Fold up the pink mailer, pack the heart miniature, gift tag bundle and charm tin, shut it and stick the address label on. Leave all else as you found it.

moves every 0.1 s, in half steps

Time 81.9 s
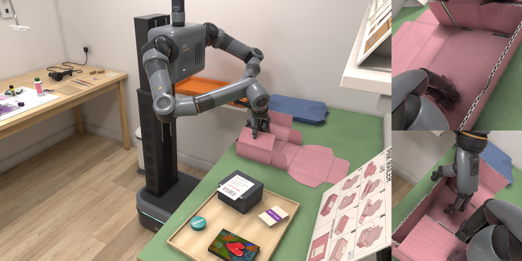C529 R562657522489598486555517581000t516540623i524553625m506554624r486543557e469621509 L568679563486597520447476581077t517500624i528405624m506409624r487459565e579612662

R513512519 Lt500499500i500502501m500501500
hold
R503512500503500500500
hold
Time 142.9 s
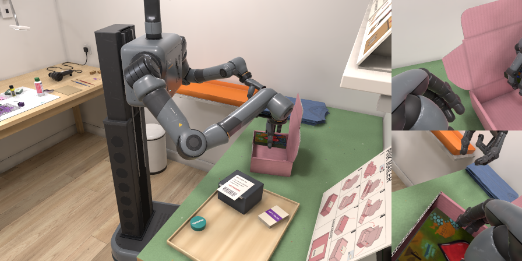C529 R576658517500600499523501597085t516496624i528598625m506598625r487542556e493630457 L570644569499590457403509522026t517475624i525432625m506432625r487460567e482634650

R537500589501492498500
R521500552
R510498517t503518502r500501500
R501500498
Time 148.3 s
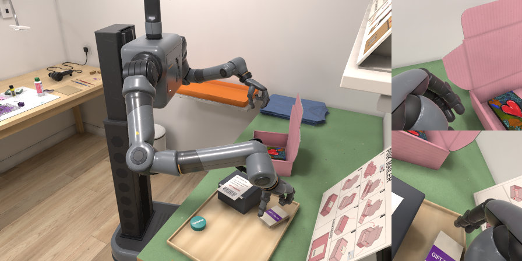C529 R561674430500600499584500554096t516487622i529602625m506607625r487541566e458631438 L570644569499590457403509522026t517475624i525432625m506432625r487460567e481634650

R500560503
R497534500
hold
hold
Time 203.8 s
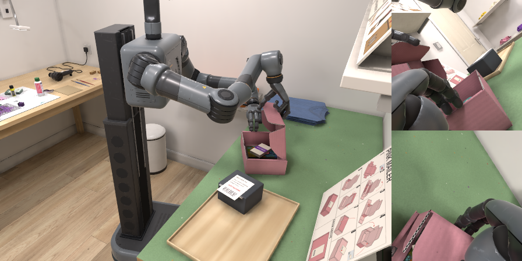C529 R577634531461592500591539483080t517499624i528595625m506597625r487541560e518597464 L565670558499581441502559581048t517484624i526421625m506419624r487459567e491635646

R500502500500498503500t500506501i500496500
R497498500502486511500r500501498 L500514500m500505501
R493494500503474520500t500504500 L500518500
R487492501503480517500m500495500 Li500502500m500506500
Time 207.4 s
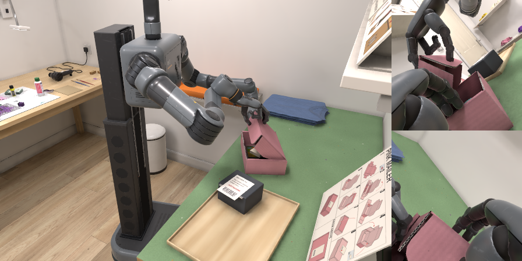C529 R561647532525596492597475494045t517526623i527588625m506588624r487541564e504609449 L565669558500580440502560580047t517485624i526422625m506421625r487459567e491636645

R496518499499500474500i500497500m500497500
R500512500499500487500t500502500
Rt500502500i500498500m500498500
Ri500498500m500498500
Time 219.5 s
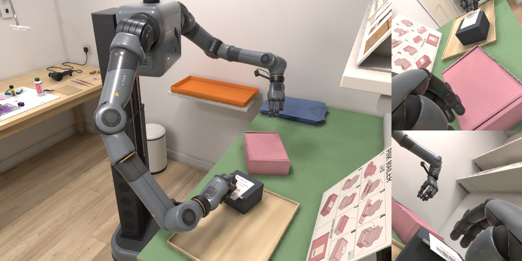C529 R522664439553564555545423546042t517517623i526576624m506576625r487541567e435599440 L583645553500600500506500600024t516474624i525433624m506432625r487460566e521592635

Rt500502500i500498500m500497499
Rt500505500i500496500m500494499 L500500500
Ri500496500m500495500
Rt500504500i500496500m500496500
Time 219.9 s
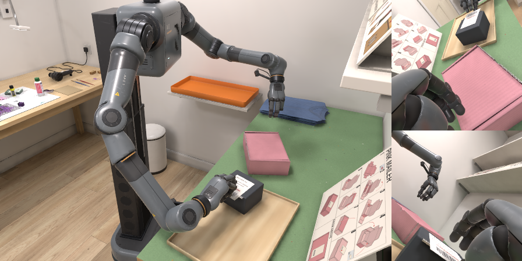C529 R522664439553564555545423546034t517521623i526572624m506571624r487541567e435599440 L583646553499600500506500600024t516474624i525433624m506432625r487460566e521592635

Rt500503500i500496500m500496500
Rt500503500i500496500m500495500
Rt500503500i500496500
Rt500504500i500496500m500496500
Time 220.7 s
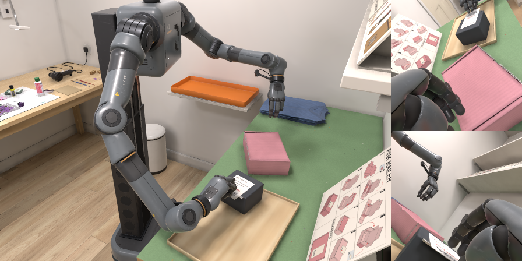C529 R522664439553564555545423546016t517529623i525563624m506561624r487541567e435599440 L583646553499600500506500600024t516474624i525433624m506432625r487460566e521592635

Rt500504500i500496500m500495500
Rt500504500i500496500m500495500
Rt500504500i500495500m500495500
Rt500504500i500495500m500495500
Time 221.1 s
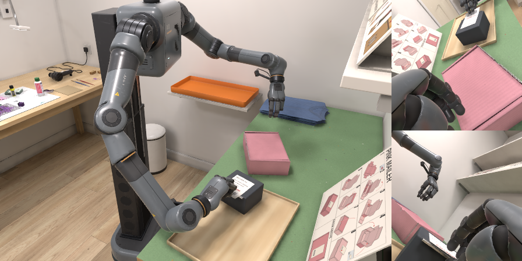C529 R522664439553564555545423546006t517534623i524558625m506554625r487541567e435599440 L583646553499600500506500600024t516474624i525433624m506432625r487460566e521592635

Rt500504500i500495500m500496500
Rt500504500i500495500m500499500
Rt500505500i500496500
Rt500506500
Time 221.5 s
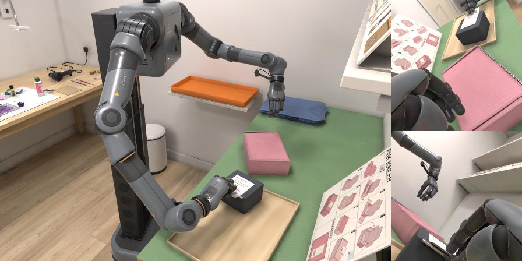C529 R522663439553564555545423546001t517536624i524554625m506554625r487541567e435599440 L583646553500600500506500600024t516474624i525433624m506432625r487460566e521592635

Rt500504498i500498499m500496498
Rt501510496i500494497m500493496r500500497
Rt502515494i499491496m500490495
Rr500500497
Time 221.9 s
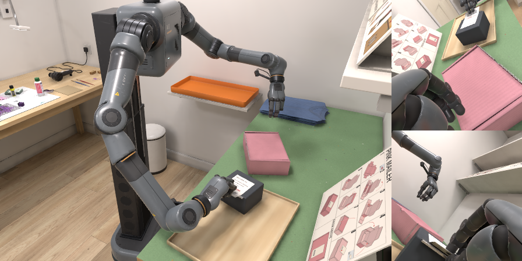C529 R522663439554564555545423546000t517538623i524553624m506553625r487541564e435599440 L583646553499600500506500600024t516474624i525433624m506432625r487460566e521592635

Rr500500497
Rr500500497e503488490
Rr500500497e506476477
Rr500500497e508470471
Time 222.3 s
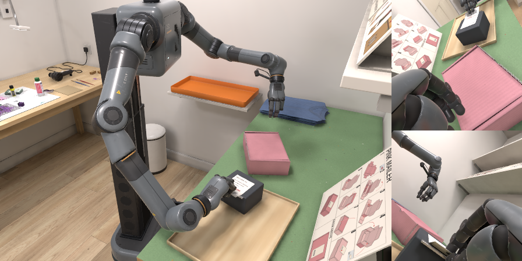C529 R522663439554564555544423546000t517539623i524552624m506553625r487541561e435597438 L583646553500600500506500600024t516474624i525433624m506432625r487460566e521592635

Re510470470
Rr500501497e513468472
Re516468475
R498504499e519470477
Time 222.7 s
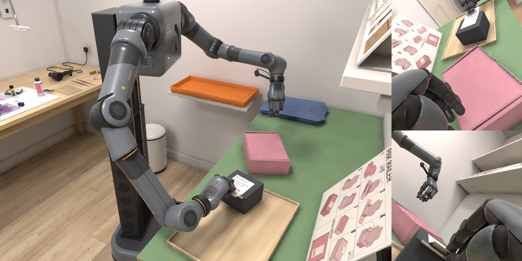C529 R522663439554564555544423546000t517539623i524552624m506553625r487542558e438590432 L583646553500600500506500600024t516474624i525433624m506432625r487460566e521592635

Rr500501499e522470476
Re524470478
Re524472480
Re526472482
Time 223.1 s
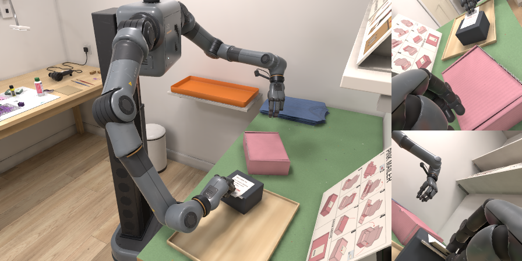C529 R522663439554564555544423546000t517539623i524552624m506553625r486543557e443584428 L583646553500600500506500600024t516474624i525433624m506432625r487460566e521592635

R499490502
R500470503
R499450502e488446479
R497434498
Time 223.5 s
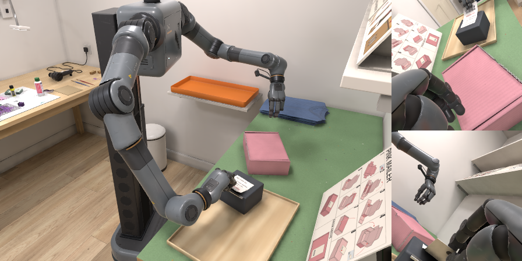C529 R522655440554564555545423546000t517540623i524552624m506551624r486543557e443576424 L584645553499600500506500600024t516474624i525433624m506432625r487460566e521592635

R497422498
R499418502
R514430522500508500500
R532452555500518500500
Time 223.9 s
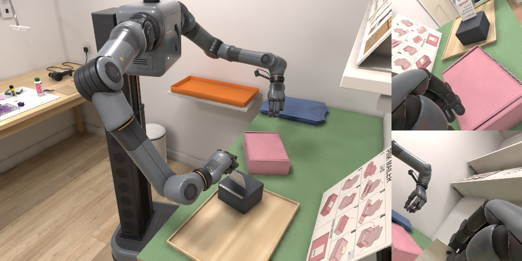C529 R524640443556565552547424544000t517540623i524552624m506551624r486543557e438560420 L583646553499600500506500600024t516474624i525433624m506432625r487460566e521592635

R546474580501524498500
R555492592501528498500
R557502598500530500500e491530506
R557504598500530500500e490548510
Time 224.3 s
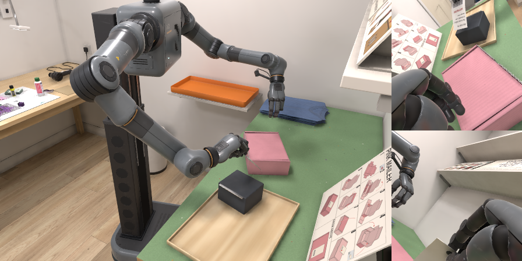C529 R537638462566564540555423533000t517540623i524552624m506551624r486543557e436561421 L583646553499600500506500600024t516474624i525433624m506432625r487460566e521592635

R557504598500530500500e482570519
R557504598499532502500e475596534
R554502596499530502500
R552500592500528500500e484618563
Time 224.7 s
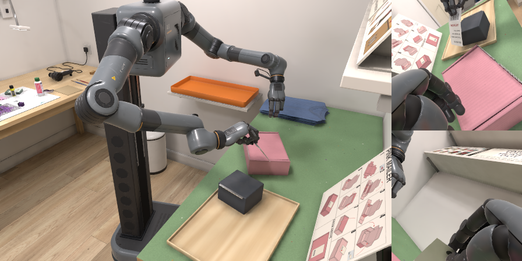C529 R550639482573564525561423520000t517540623i524552624m506551624r486543557e432580428 L584646553500600500506500600024t516474624i525433624m506432625r487460566e521592635

R554500593500528500500e521598557
R558500597500528500500e558580547
R558504597499530502500e574576551 L502504484
R557506598499530502500e576580570 L502512457500498500500
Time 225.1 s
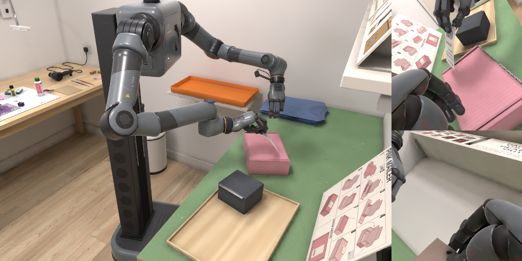C529 R563639502577564508564423506000t517540623i524552624m506551624r486543557e441600440 L584646551499600500506500600024t516474624i525433624m506432625r487460566e521592634

R554504593499526502500e568572584 L501514437
R546502580499524502500 L499514430501500498500
R532500555499516502500 L498510444
R514500525i499492497 L498506472
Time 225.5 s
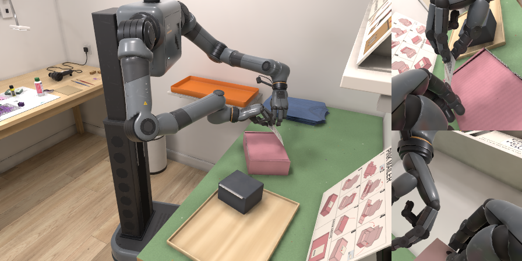C529 R572640516576564496564424497000t517540623i524552624m506551624r486543557e453613456 L583649538500600501505499600024t516474624i525433624m506432625r487460566e525595625

R502500504500502500500
hold
L499498502
Rm500494497
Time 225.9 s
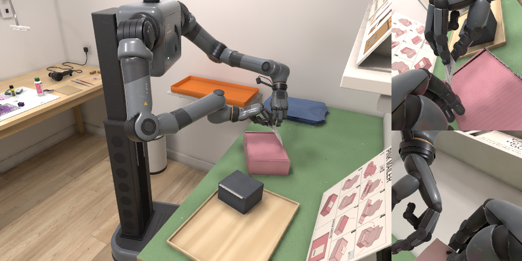C529 R572640516576564496564424496000t517540623i524552624m506551624r486543557e454613457 L583649538500600500505500600024t516474624i525433624m506432625r487460566e525595624

hold
hold
L499498502
hold
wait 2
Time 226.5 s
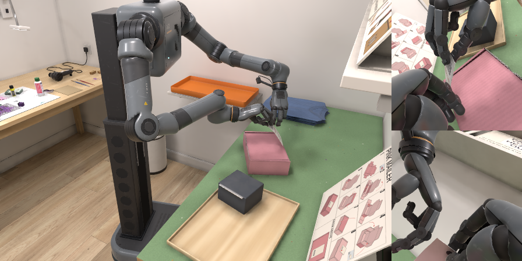C529 R572640516576564496564424496000t517540623i524552624m506551624r486543557e454613457 L583649538500600500505500600024t516474624i525433624m506432625r487460566e525595625

R497514498493494500500 L499504484
R494528495488490499500 L496508468
R495536496493492500500 L495508452
R497538498497498500500 L497508443
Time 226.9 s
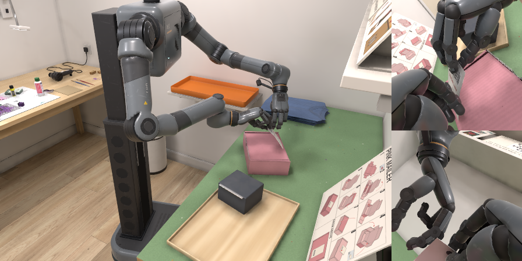C529 R571645516577564496564423504000t517540623i524552624m506551624r486543557e453612456 L583650532500600500505500600024t516474624i525433624m506432625r487460566e526596620

R489540502 L497512436
R480544503 L500516436
R474546501 L498524442
R470548500 L498530452
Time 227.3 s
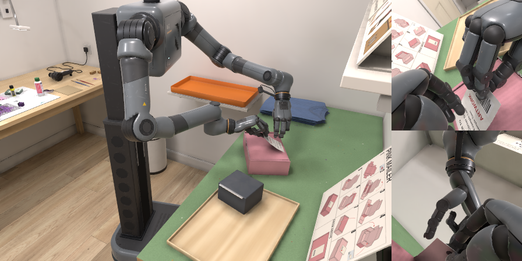C529 R567654516577564496564424504000t517540623i524552624m506551624r486543557e451614459 L582654519500600501505499600024t516474624i525433624m506432625r487460566e528597609

R472544502 L498536469
R477534501 L499538484
R484524501t501511496i499491496m500495498 L499536494
R492514501 L500530500
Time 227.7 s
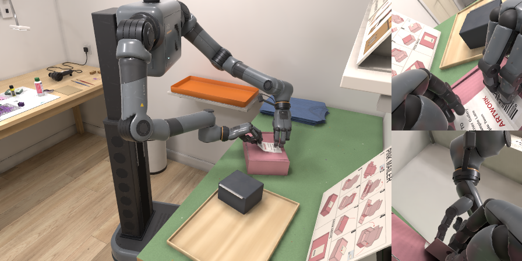C529 R562662516577564496564423504000t517540623i524552624m506551624r486543557e448615460 L582662514500600501505499600024t516474624i525433624m506432625r487460566e528598603

R496506502 L500522500
L500516500
L499514502
R500500500 L499516502
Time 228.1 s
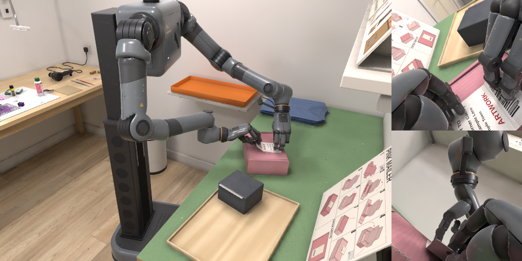C529 R562663516577564496564423504000t517539623i524552624m506551624r486543557e448615461 L582664514500600500505500600025t516475624i525433624m506432625r487460566e528598602

Lt501499499i500499500
hold
Lt501498499
Lt501497500
Rt501509497i499493497m500496498 Lt501496500m500501500
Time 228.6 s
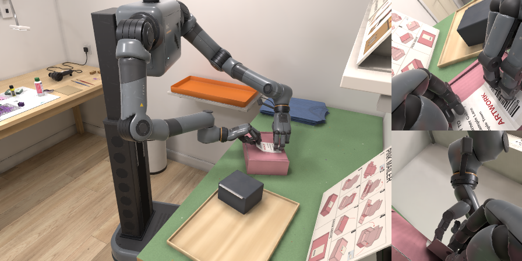C529 R562663516577564496564423504000t517539623i524552624m506551624r486543557e448615461 L582664514501600500505500600026t516476623i525433624m506433624r487460566e528598602

Rt500503499i500498499m500499499 Lt501492499i500502500m500502500r500500498
R500498500t500499500i500501500m500501500 Lt501489498i500504500m500504499r500500497
Rt500499500i500501500 L499512502i500504499
Rt500498500i500502500m500502500 Lt501493498r500500497
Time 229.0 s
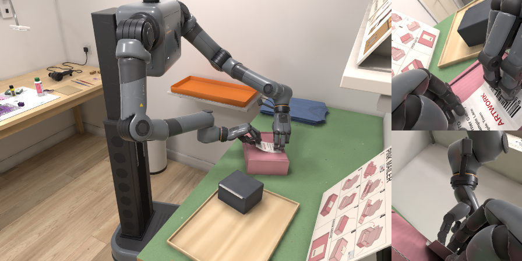C529 R561662516577564496564423504000t517538623i524553624m506552624r486543557e447615461 L582665513500600500505500600014t517466622i525435624m506436623r487460564e528598602

Rt500498500i500503500m500503500 Lt500507502i500498501m500497501r500500503
R500500500t500493500i501507500m500508500r500499501 L500510507t499508502i500496501m500496501
Rt500486500i501512500m500514500r500499505 Lt499508502m500495502
Rt500483500i501512500m500513500 Lt499508501i500496501
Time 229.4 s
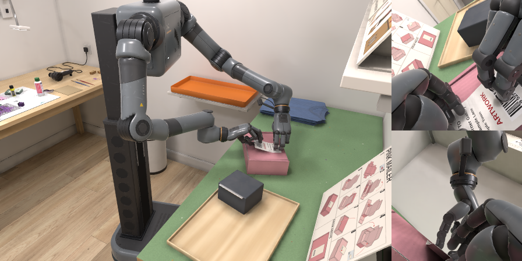C529 R562662516577564496564423504016t518529623i525562624m506563624r487541560e447615461 L582664514500600500505500600018t518468623i525434624m506434624r487460567e528598602

Rt499484499r500499505 Lm500497501
R496498499t499488499r500499505 Lt499509501i500496501m500496501
Rt499490500 Lt499507501
Rr500500503 Lt499506501m500497501
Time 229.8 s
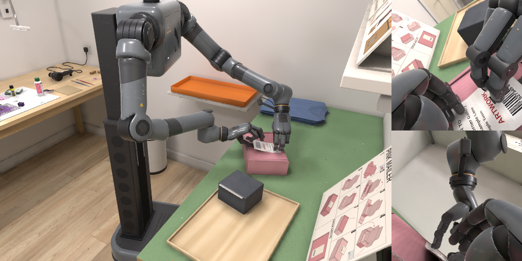C529 R561662517577564496564423504031t517521622i525568624m506568624r487540565e447615461 L582664514500600500505500600025t517474623i525432625m506432624r487460567e528598602

Rt499493501r500500502
Rt499494501
R498504499t499495501 Lt499504501i500498501
Rt499496502
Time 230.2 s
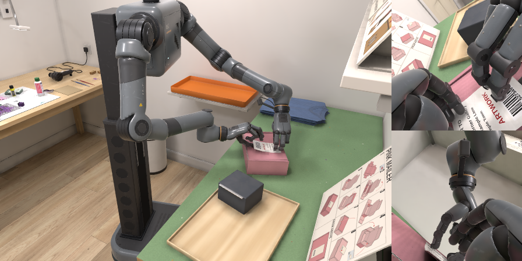C529 R561661517577564496564423504032t517520623i525568624m506568624r487540567e447615460 L582664514500600500505500600026t517475623i525433625m506432624r487460567e528598602

R497502498t499497502 Lm500498502
R496500499
R496498499t499498501 Lt499503501m500499501
R496498499
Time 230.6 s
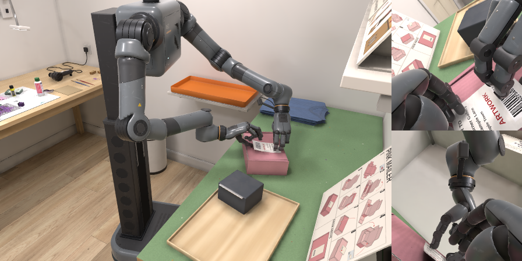C529 R560661517577564496564423504033t516519624i525568624m506568624r487540567e446614460 L582664514501600500505500600026t517475624i525433625m506432625r487460567e528598602

R496496499t499500500 Lt499502501
R494496501t500502500 Lt499502501
R494494501t501505499
R494494501t501506499 Lt499502500i500498500
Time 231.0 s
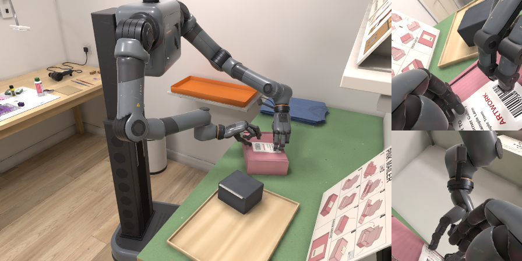C529 R558659517577564496564423504030t516521624i525568624m506568624r487540567e445614459 L582664514501600500505500600026t517475624i525432625m506432625r487460567e528598602

R493492500 Lt499502500
R491492499 Li500499500
R491492499 Lt499501500m500499501
R490490500t500501500
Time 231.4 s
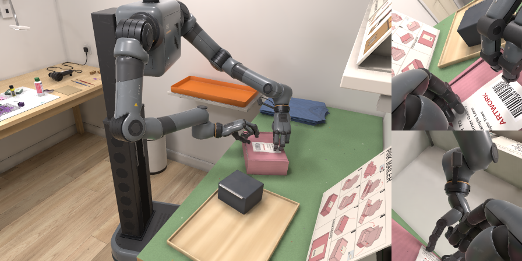C529 R555657517577564496564424504027t517524623i525568624m506568624r487540567e443613458 L582664514501600500505500600027t517475624i525431625m506432625r487460567e528598602

R487488501
R487488501 Lt499500500i500500499
R493494500
Li500501500
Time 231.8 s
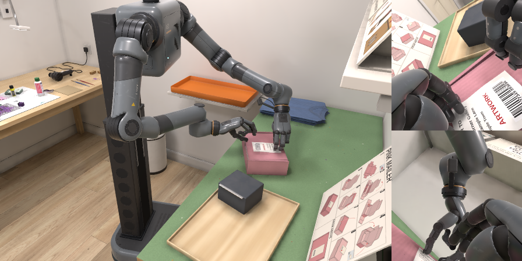C529 R553655517577564496564423504026t517525623i525568624m506568624r487540567e440613457 L582664514501600500505500600026t517475624i525432625m506432625r487460567e528598602

Lm500499500
Lt499499499
hold
Lm500500501
R502492487t500494500i501506500m500506500 L499512504m500500501
R505478462t500488500i501512500m500512500 L499508504t500499500
R513472435t500484500i502516500m500516500 L495506504
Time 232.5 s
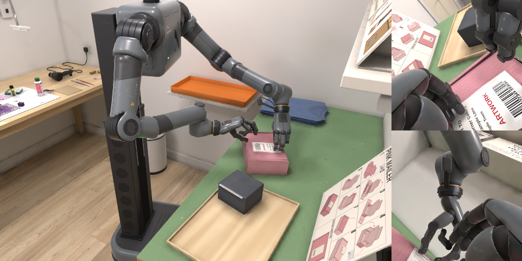C529 R553653513577564496564423504037t517520624i526573624m506574624r487540567e439611454 L582664514501600500505500600026t516474623i525432625m506432625r487460567e527599602

R521476409t500482500i502518500m500518500 L488506503
R528478397t500482500i502517500m500518500 L478506504
R529478392t500484500i502518500m500518500 L468506504t501500500i500501499
R526480400t500483498i501513500m500517500 L460506503m500499500
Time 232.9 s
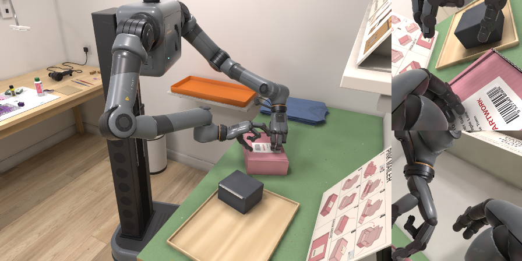C529 R558648492577564496564424504081t517498624i528596625m506596625r487540567e438602442 L578664514501600500505500600024t516474623i525433625m506433625r487460567e525600605

R522484415 L456504503
R516488440i500504499 L454504502i500499500
R508494471 L457504501i500499501
L460504503t500500501
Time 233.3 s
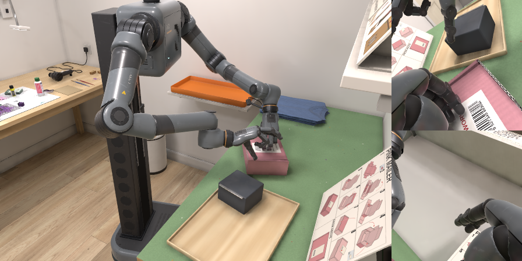C529 R562645479577564496564424504096t517487622i529605624m506607625r487540567e439596437 L569665514501600500505500600024t517474623i525433624m506433624r487460567e521603610

R499502502 L463504503
L470504503
L479504502
L487504501t501500500
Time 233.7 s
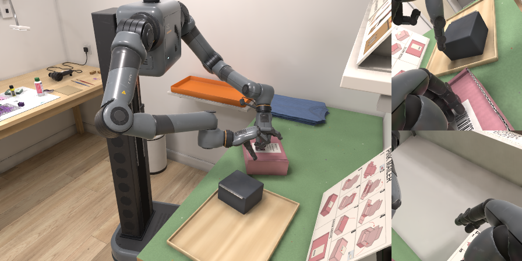C529 R562645479577564496564423504096t517487622i529606624m506607625r487540567e439596437 L563665515501600500505500600024t516473624i525433625m506433625r487460567e518605613

L494502501
R500500500
hold
Lt501501499
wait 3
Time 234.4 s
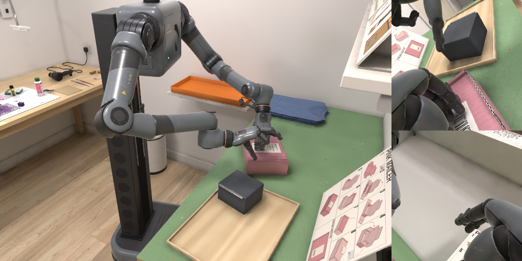C529 R562645479577564496564424504096t517487622i529606624m506607625r487540567e439596437 L562665515500600500505500600025t517474623i525433625m506433624r487460567e518605613

Lt500500501
R499500502
hold
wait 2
L500468507t500505500i500495500m500495500
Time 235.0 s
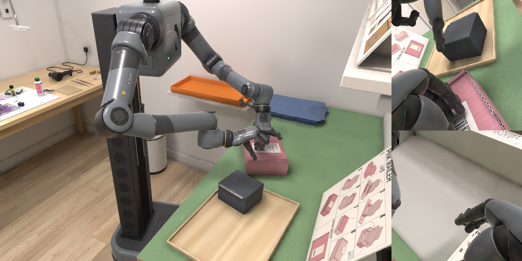C529 R561645479577564496564424504096t517487622i529606624m506607625r487540567e438596437 L562664515500600501505499600025t517474624i525432625m506432625r487460567e518605613

L501438523t500513499i501489500m500487500
L504434560t500516500i501484500m500484500
L505446595t500518500i502483500m500483500
L506452611t500517500i502483500m500484500
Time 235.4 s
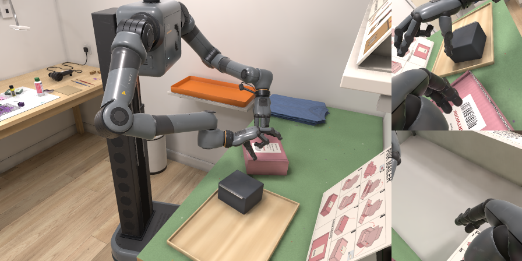C529 R561645479577564496564423504096t517487622i529606624m506607625r487540567e438596437 L563651530501600500505500600062t517492624i527414625m506414625r487460567e517601625

L509454613t500518500i502483500m500483500
L509456613t500517498i502484499m500482500
L507456609t500512498i501489499
L506460598i501494498
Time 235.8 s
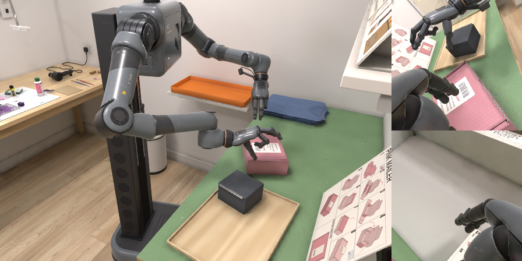C529 R562645479577564496564424504096t517487622i529606624m506607625r487540567e438596437 L565641554501600500505500600096t517511622i529396624m506394625r487460567e512593643

L505466582
L504480550
L503494517m500499500
hold
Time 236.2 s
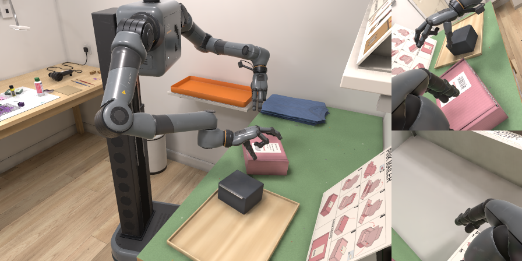C529 R561645479577564496564424504096t517487622i529606624m506607625r487540567e438596437 L566638562500600500505500600096t517513622i529398625m506393625r487460567e508588650

hold
hold
hold
hold
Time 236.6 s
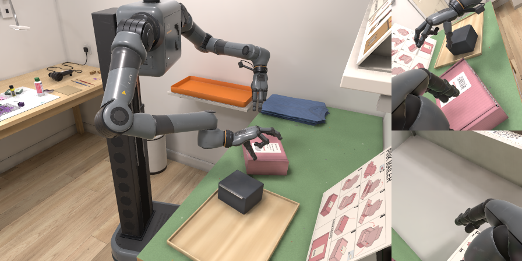C529 R561645479577564496564424504096t517487622i529606624m506607625r487540567e438596437 L566638562500600500505500600096t517513622i529398625m506393625r487460567e508588650

hold
hold
hold
hold
hold
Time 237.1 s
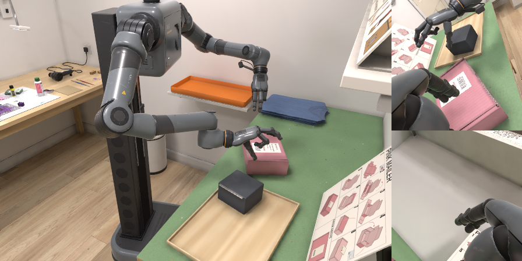C529 R561645479577564496564424504096t517487622i529606624m506607625r487540567e438596437 L566638562500600500505500600096t517513622i529398625m506393625r487460567e508588650

hold
hold
hold
hold
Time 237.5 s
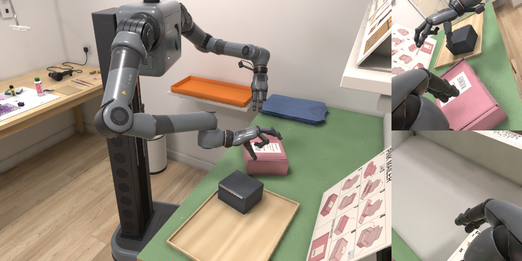C529 R561645479577564496564424504096t517487622i529606624m506607625r487540567e438596437 L566638562500600500505500600096t517513622i529398625m506393625r487460567e508588650

done
